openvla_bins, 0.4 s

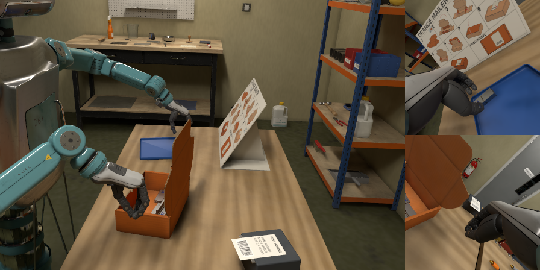R -160 178 861, 11 92 38, 99 -12 0, 0, tips 14 42 124, 22 52 125, 4 51 125. L -97 -21 1604, -4 93 37, -95 8 -30, 34, tips 15 -22 125, 21 -71 126, 4 -71 125. Base. Camera 657, 4 -93 -38

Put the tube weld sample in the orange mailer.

128 128 128 128 128 128 0 128 128 128 128 128 128 128 128 128 127 154 138 129 126 126 90 128 128 128 128 128 128 128 128 128 128 128 128
